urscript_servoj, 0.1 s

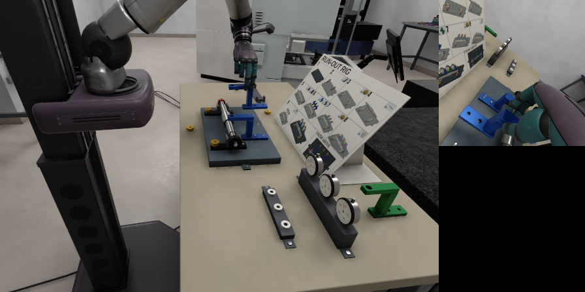R joints 9 52 57 95 116 -101 -19, 476 100 1042, -1 -9 -100, -9 -99 9, 16, tips 15 37 126, 22 68 128, 2 67 130, -10 40 66, -21 39 60. Torso joints 774. Base. Camera 186 -699 1331, 20 81 -55, 98 -22 4
servoj([0.1583, 0.9055, 0.9985, 1.6544, 2.0331, -1.7682, -0.3342])
rq_move(214)
set_thumb([0.015, 0.037, 0.126])
set_index([0.022, 0.068, 0.128])
set_middle([0.002, 0.067, 0.130])
set_ring([-0.010, 0.040, 0.066])
set_little([-0.021, 0.039, 0.060])
set_torso([0.774])
set_base([0.000, 0.000, 0.0000])

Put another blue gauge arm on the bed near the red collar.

servoj([0.0274, 0.9357, 0.9314, 1.6311, 2.0845, -1.7415, -0.2610])
rq_move(252)
set_thumb([0.018, 0.071, 0.111])
set_index([0.021, 0.050, 0.123])
set_middle([0.004, 0.052, 0.125])
set_ring([-0.009, 0.040, 0.066])
